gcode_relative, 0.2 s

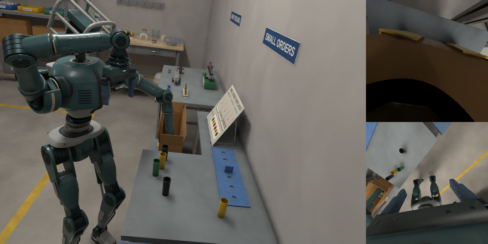R 401 -113 1301, 0 0 -100, 0 -100 0, 110. L 265 458 591, 1 0 -100, -81 -59 -1, 46. Base. Camera 1093 -754 1685, -48 76 -44, 81 58 12

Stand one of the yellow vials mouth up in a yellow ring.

T2 G91 G1 X-0.1 Y-0.2 Z25.9 A0.0 B0.0 C0.0 S48.6
